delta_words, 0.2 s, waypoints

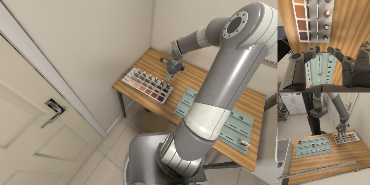R 235 707 595, 5 100 8, 56 -9 83, 21, tips 0 -24 176, 30 120 161, 0 21 178, -30 124 157. Base. Camera 894, 0 84 55, 100 0 0

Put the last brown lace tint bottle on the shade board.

R left 17 up 32 near 25 tipaway 0 open 1t500500500i500503497m500499500r500500500 B500500500
